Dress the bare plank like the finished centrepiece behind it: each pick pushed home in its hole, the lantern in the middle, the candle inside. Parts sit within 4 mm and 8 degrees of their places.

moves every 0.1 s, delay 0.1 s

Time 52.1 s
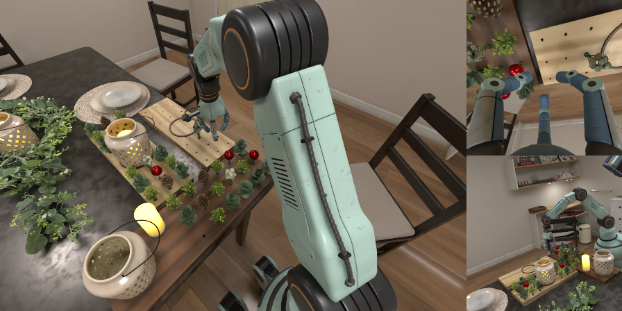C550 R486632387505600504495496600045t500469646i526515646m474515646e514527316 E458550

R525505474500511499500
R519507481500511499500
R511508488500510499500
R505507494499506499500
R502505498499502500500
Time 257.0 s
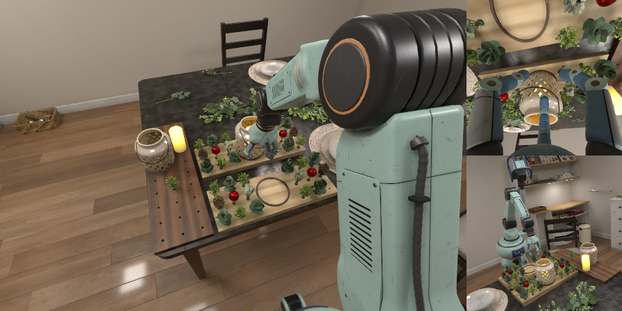C548 R516639382495598521409487539056t500464647i532518647m469518647e536526301 E482548

R447500490498512501500
R448501490498512501500
R448501490498512501500
R447501490498513501500
R447500490498513501500
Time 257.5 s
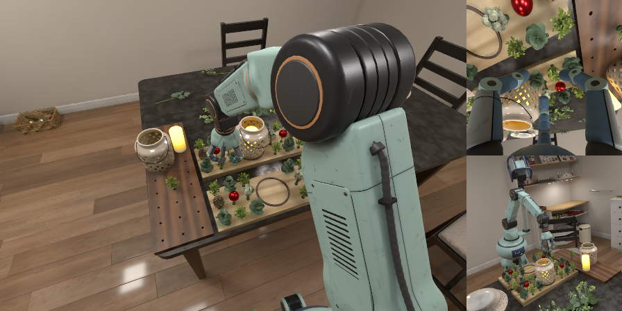C548 R487639376499598518421488560056t500464647i532518647m469518647e523530302 E482548

R447501490498512501500
R447502490497512501500
R447503490497512501500
R447507490498512501500
R451512491498512501500
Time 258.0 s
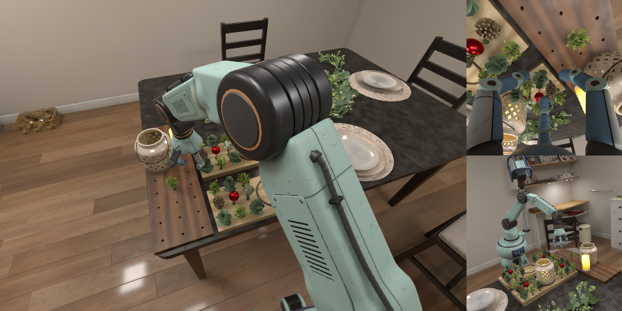C548 R459640369502599513437491577056t500464647i532518647m469518647e508541304 E482548

R459517493497512501500
R469520495497512501500
R481519497497511500500
R491516498498510500500
R497511499499507501500
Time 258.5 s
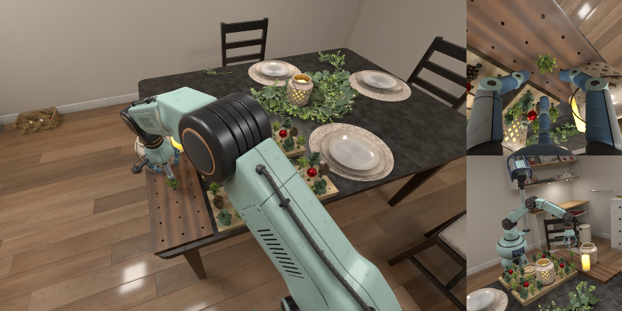C548 R441649366505600507455496589056t500464647i532518647m469518647e497555307 E482548

R500506500
hold
R500501500
hold
hold
R500510501
